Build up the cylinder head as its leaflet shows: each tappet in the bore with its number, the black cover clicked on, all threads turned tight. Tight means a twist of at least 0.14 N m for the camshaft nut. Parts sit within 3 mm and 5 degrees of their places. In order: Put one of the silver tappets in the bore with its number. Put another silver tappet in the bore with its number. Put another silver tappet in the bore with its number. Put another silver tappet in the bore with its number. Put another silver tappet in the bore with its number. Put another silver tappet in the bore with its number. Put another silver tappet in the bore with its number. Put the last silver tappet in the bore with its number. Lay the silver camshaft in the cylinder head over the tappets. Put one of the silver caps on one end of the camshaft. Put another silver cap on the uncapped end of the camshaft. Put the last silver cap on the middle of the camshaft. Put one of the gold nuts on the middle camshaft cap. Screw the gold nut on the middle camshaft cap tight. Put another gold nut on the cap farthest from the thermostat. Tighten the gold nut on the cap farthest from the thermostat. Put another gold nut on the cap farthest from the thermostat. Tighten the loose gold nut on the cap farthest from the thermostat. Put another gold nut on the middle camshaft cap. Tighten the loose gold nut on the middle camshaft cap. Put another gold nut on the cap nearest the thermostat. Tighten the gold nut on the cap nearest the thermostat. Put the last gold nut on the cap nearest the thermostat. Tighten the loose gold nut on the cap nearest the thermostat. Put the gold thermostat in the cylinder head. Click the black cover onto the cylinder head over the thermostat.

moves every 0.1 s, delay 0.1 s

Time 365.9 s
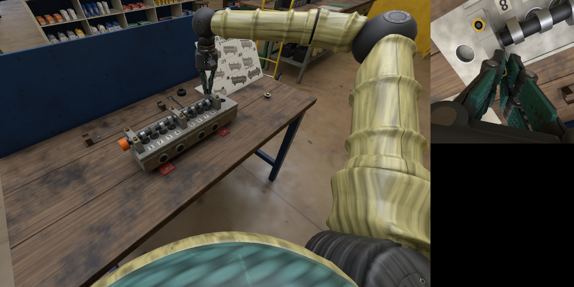C547 R488597422500600500402500518006e596534368

R500499499500551501500e499493498
R500499499500551501500
R499499499500551501500e499493498
R499499499500551501500
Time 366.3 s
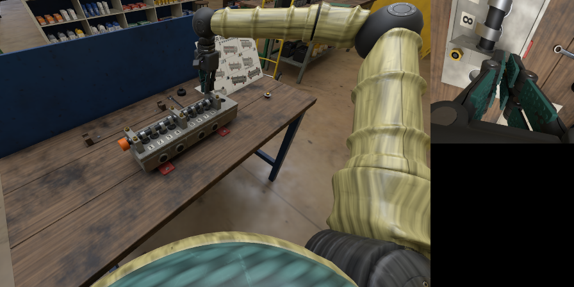C547 R488597422500600500434500575006e596531367

R499499499500548501500e499491497
R500499499500536501500
R500499499500522501518
R500499499500510501500
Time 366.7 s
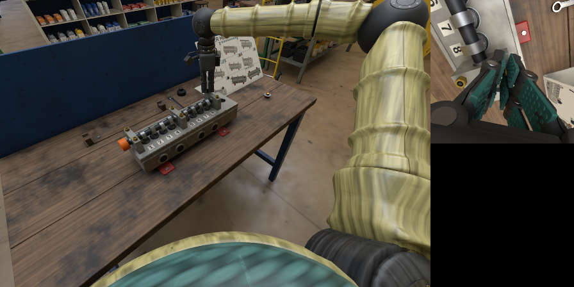C547 R488597422500600500490500600006e595527366

hold
R500500500500500500500
R499500500500495500500
R499499500500476500500e501506502
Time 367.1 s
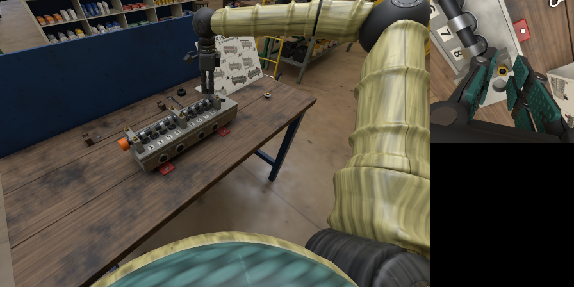C547 R488597422499600500495500600024e595526366

R499499500500457499500e502510503
R500500500500450499500e502512504
R500500500500449500500
R500500499500450500500e502509502
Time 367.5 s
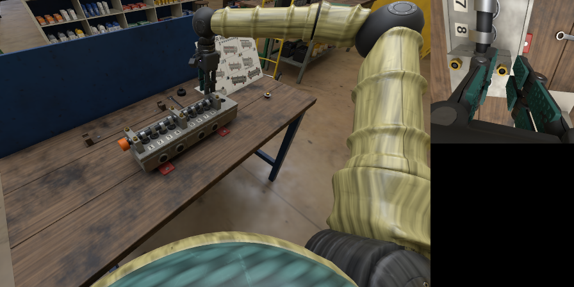C547 R488597422500600500437500578024e596530367

R499499499501450499500
R499500500501450499500e501509503
R499500500500450499500
R500501500500450499500e500509503
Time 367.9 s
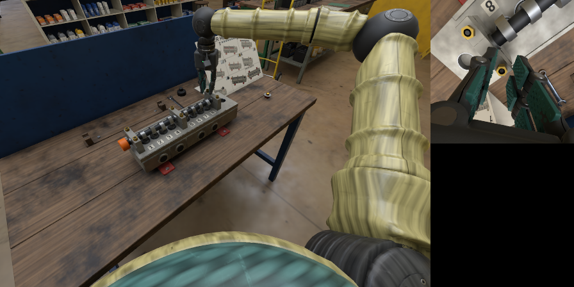C547 R488597422500600500401500513024e597534368

R499499499500450500500
R500500499500450500500e501509502
R500499499500450499500
R500500500500450499500e501508502
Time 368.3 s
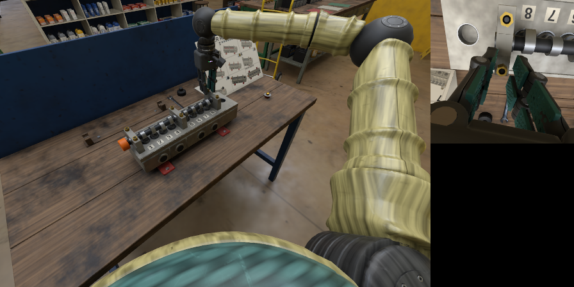C547 R488596422500600500419500441024e597537369

R499500500500450500500
R499500500500450500500e501508502
R500499499501450499500
R500500499501450499500e500507502
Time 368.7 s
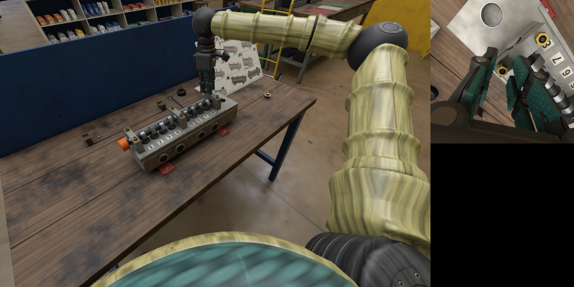C547 R488596422500600500482500402024e597540370

R499500499500450499500
R499500500500450500500e500507502
R499499500500450500500
R500500499500450499500e499507502
